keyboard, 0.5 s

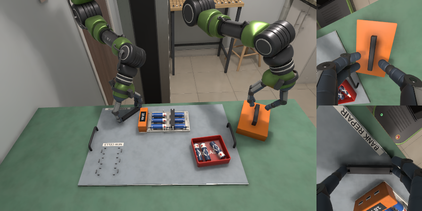R -156 549 536, 0 100 0, 63 -1 78, 88, tips 0 -53 146, 12 51 147, -12 53 147. L 332 477 476, -14 99 7, 89 15 -43, 34, tips 0 26 145, 12 -25 146, -12 -25 146. Base. Camera 574, -4 70 72, 100 6 0

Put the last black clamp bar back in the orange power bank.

R> x25 thumb 0 15 -1 index 0 -10 0 middle 0 -12 0
